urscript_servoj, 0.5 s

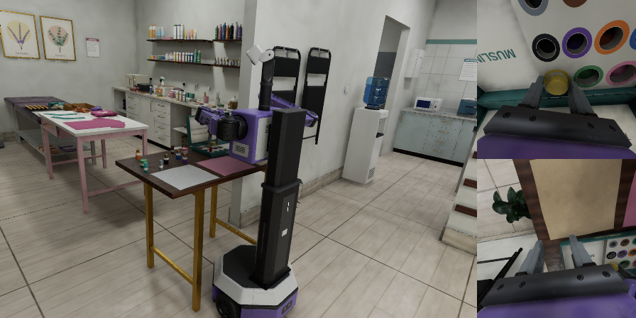R joints 139 98 64 134 -22 -143 96, 330 -359 182, 0 0 -100, 0 100 0, 50. L joints 94 -13 74 50 -64 -82 68, 579 -143 47, 25 -9 -97, 34 94 1, 49. Torso joints 691. Base. Camera -880 1212 579, 63 -71 -31, -73 -68 7
servoj([2.4208, 1.7042, 1.1246, 2.3401, -0.3844, -2.4914, 1.6736]) # right
rq_move(119) # right
servoj([1.6443, -0.2307, 1.2992, 0.8765, -1.1097, -1.4291, 1.1853]) # left
rq_move(122) # left
set_torso([0.691])
set_base([0.000, 0.000, 0.0000])

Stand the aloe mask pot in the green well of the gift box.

servoj([1.6840, -0.2207, 1.3139, 0.8921, -1.0736, -1.4628, 1.1954]) # left
rq_move(127) # left
set_base([0.000, 0.000, -0.0001])
